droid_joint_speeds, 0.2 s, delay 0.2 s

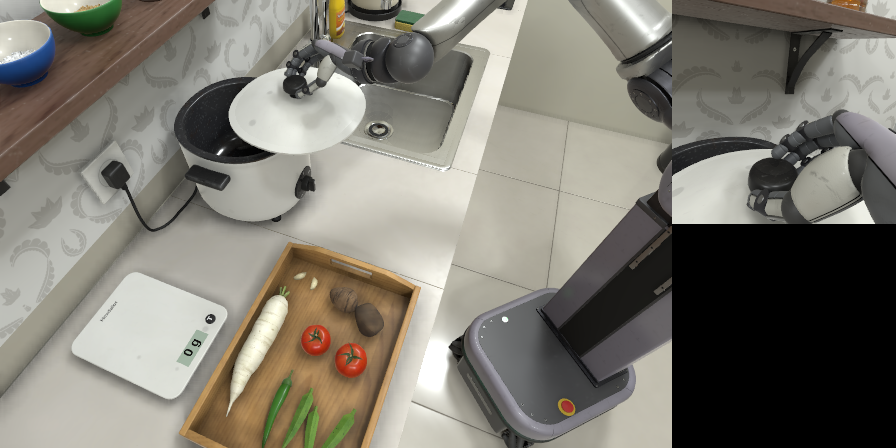R joints 146 48 19 93 48 60 -27, 619 -430 1125, 75 -17 -64, 1 -96 27, 34, tips 13 16 105, 18 60 105, 2 64 106, -10 57 102. Torso joints 771. Camera 790 168 1556, -22 -55 -80, -92 38 -1

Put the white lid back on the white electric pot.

[-0.19, -0.09, 0.05, -0.32, 0.11, -0.16, -0.09, 0.77, 0.000, 0.000, 0.000, 0.000, 0.000, 0.000, 0.000, 0.000, 0.000, 0.000, 0.000, 0.000, 0.000]
